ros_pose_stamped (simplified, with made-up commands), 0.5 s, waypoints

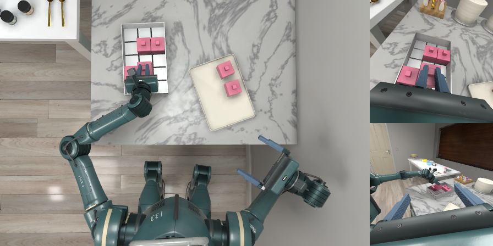R 351 -208 341, 44 89 -14, 87 -39 30, 110. L 637 168 124, 76 10 -64, 14 -99 1, 17. Base. Camera 407 13 1095, 3 -2 -100, 8 -100 2
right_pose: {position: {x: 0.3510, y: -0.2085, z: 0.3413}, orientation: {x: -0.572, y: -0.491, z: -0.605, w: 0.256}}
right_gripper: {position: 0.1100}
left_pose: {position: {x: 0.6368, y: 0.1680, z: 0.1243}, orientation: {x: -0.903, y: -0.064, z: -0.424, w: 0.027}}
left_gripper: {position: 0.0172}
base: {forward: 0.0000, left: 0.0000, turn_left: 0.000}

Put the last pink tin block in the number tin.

right_pose: {position: {x: 0.3509, y: -0.2084, z: 0.3413}, orientation: {x: -0.572, y: -0.491, z: -0.605, w: 0.256}}
left_pose: {position: {x: 0.6372, y: 0.1699, z: 0.0975}, orientation: {x: -0.901, y: -0.064, z: -0.428, w: 0.027}}
left_gripper: {position: 0.0113}
base: {forward: -0.0002, left: 0.0000, turn_left: 0.000}
